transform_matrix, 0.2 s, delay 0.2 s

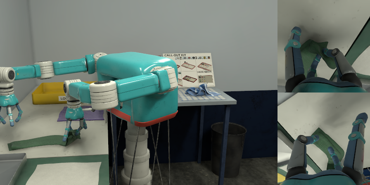R 586 -176 109, 0 1 -100, -99 13 1, 37, tips 0 -25 123, 92 0 112, 0 25 123, -97 0 108. L 356 22 59, 0 0 -100, -50 87 0, 1, tips 0 3 122, 76 0 122, 0 -12 123, -82 0 120. Base. Camera 829 1154 573, -57 -78 -26, -81 59 0
right matrix: -0.131 -0.991 -0.005 0.586 -0.991 0.131 0.013 -0.176 -0.012 0.006 -1.000 0.109; gripper: 0.037; thumb: 0.000 -0.025 0.123; index: 0.092 0.000 0.112; middle: 0.000 0.025 0.123; ring: -0.097 0.000 0.108
left matrix: -0.868 -0.496 -0.002 0.356 -0.496 0.868 -0.001 0.022 0.002 0.000 -1.000 0.059; gripper: 0.001; thumb: 0.000 0.003 0.122; index: 0.076 0.000 0.122; middle: 0.000 -0.012 0.123; ring: -0.082 0.000 0.120
base: 0.000 0.000 0.000

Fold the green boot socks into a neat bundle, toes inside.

right index: 0.096 0.000 0.108
left matrix: -0.725 -0.688 -0.003 0.397 -0.688 0.725 0.002 -0.026 0.001 0.004 -1.000 0.087; gripper: 0.000; thumb: 0.000 -0.023 0.098; middle: 0.000 0.028 0.085; ring: -0.085 0.000 0.117
